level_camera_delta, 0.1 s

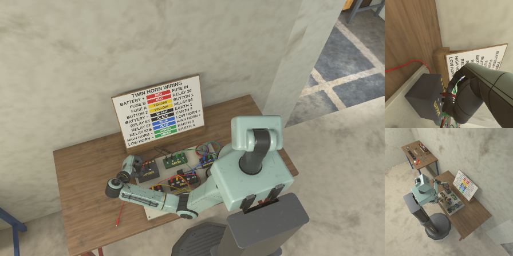R -211 1469 740, 68 65 33, -36 -10 93, 0, tips 22 42 129, 26 65 132, 8 54 76, -14 51 68. Base. Camera 1574, 2 83 56, 100 -3 0

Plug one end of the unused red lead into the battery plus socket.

R501501501t504523486i503477483m500500501r500500500 B500500500
